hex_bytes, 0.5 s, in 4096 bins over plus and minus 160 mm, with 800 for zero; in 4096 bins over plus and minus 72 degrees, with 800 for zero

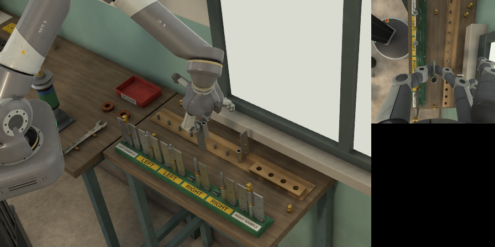R -121 1147 1313, -17 95 25, 69 -7 72, 0, tips 0 -12 176, 30 107 170, 0 11 178, -30 107 170. Camera 1365, -9 65 75, 99 14 0

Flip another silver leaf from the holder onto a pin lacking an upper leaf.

80F7DA80E7F56A67EDFF1800800800800800800800800800800800800
